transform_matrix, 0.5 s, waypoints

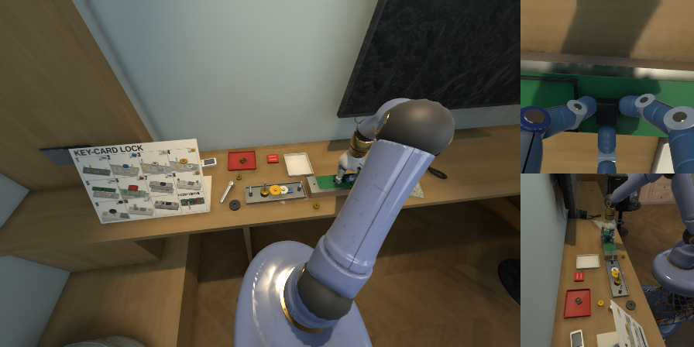R 451 -266 74, 0 -2 -100, 47 88 -2, 25, tips 0 -20 147, 18 11 147, -18 10 147. Camera 15 142 701, 62 -8 -78, -12 -99 0
matrix: -0.884 0.468 -0.001 0.451 0.468 0.884 -0.019 -0.266 -0.008 -0.017 -1.000 0.074; gripper: 0.025; thumb: 0.000 -0.020 0.147; index: 0.018 0.011 0.147; middle: -0.018 0.010 0.147

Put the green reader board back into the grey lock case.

gripper: 0.004; thumb: 0.000 -0.008 0.143; index: 0.007 0.004 0.142; middle: -0.006 0.003 0.142
